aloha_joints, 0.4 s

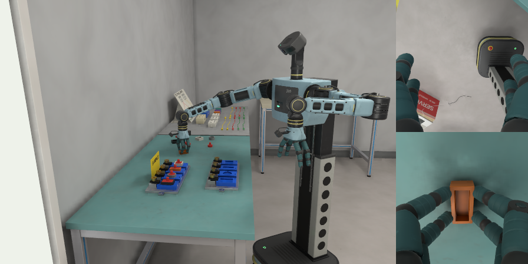R joints 69 47 -83 51 84 -75 92, 563 -421 23, 0 0 -100, 4 -100 0, 22, tips 18 -19 130, 19 20 131, -19 20 131, -19 -19 130. L joints 88 92 -83 119 -88 94 -63, 373 399 199, 0 0 -100, 0 -100 0, 112, tips 19 66 131, 19 -66 131, -19 -66 131, -19 66 131. Torso joints 768. Base. Camera 1151 1347 621, -35 -90 -25, -93 37 -3
[1.535, 1.612, -1.456, 2.081, -1.532, 1.638, -1.100, 1.00, 0.019, 0.066, 0.131, 0.019, -0.066, 0.131, -0.019, -0.066, 0.131, -0.019, 0.066, 0.131, 1.212, 0.815, -1.449, 0.891, 1.472, -1.304, 1.602, 0.20, 0.018, -0.019, 0.130, 0.019, 0.020, 0.131, -0.019, 0.020, 0.131, -0.019, -0.019, 0.130, 0.768, 0.000, 0.000, 0.000]

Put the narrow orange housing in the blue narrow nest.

[1.535, 1.613, -1.456, 2.081, -1.532, 1.638, -1.100, 1.00, 0.019, 0.066, 0.131, 0.019, -0.066, 0.131, -0.019, -0.066, 0.131, -0.019, 0.066, 0.131, 1.230, 0.837, -1.448, 0.941, 1.464, -1.329, 1.622, 0.06, 0.018, -0.003, 0.123, 0.019, -0.007, 0.118, -0.019, -0.007, 0.118, -0.019, 0.007, 0.118, 0.768, 0.000, 0.000, 0.000]
